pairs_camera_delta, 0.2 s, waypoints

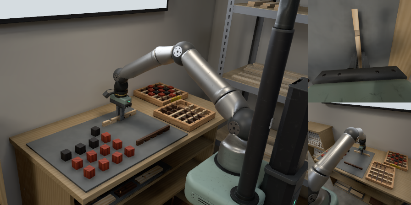R -172 75 1552, -6 91 40, -74 -31 59, 11. Camera 1530, 6 -91 -40

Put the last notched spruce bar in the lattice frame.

position x=+2 y=-23 z=-10 rotation rx=+0.0 ry=+0.0 rz=+0.1 grip=-11
